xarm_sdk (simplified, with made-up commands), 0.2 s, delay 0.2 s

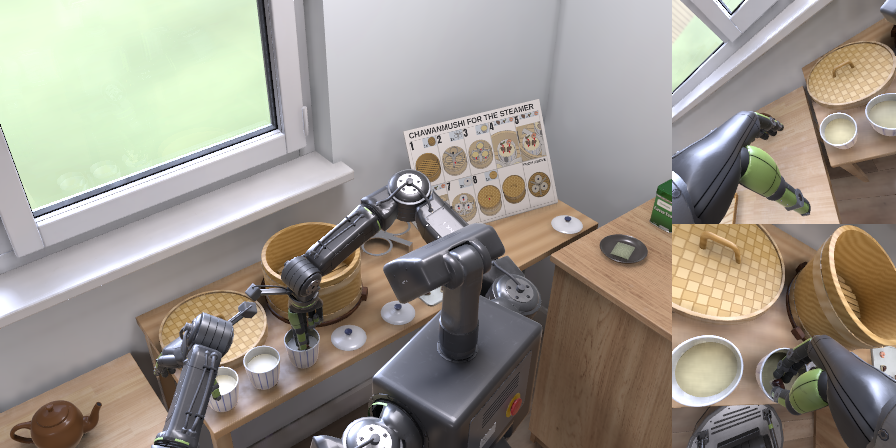R 429 -24 71, -27 21 -94, 70 -62 -34, 10, tips 15 33 124, 24 57 125, 6 59 126, -10 41 63, -21 39 57. L 439 253 192, 0 0 -100, -100 1 0, 96, tips 15 12 123, 21 -106 124, 4 -106 125, -13 -107 122, -28 -104 102. Base. Camera -426 769 1263, 54 -59 -60, -76 -65 -5
right.set_servo_cartesian([429.1, -23.9, 71.2, -160.1, 0.9, 48.9])
right.set_gripper_position(90)
right.move_thumb(15.3, 33.2, 124.4)
right.move_index(23.7, 57.5, 125.1)
right.move_middle(6.3, 59.3, 125.9)
right.move_ring(-9.7, 40.9, 62.7)
right.move_little(-21.5, 39.4, 57.4)
left.set_servo_cartesian([439.3, 253.2, 192.3, -179.9, -0.2, -90.5])
left.set_gripper_position(850)
left.move_thumb(15.0, 12.0, 123.1)
left.move_index(21.1, -105.6, 124.2)
left.move_middle(4.0, -106.2, 125.3)
left.move_ring(-12.6, -106.9, 121.5)
left.move_little(-28.2, -104.4, 102.2)
base.move(0.0, 0.0, 0.0)

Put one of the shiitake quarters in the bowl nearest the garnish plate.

right.set_servo_cartesian([429.8, -24.2, 82.7, -160.1, 0.9, 48.9])
right.set_gripper_position(109)
right.move_thumb(15.3, 32.5, 124.4)
right.move_index(23.7, 58.9, 125.1)
right.move_middle(6.3, 60.6, 125.9)
right.move_ring(-9.8, 41.1, 62.6)
right.move_little(-21.3, 39.3, 57.3)
left.set_servo_cartesian([439.4, 253.1, 192.3, -179.9, 0.0, -90.5])
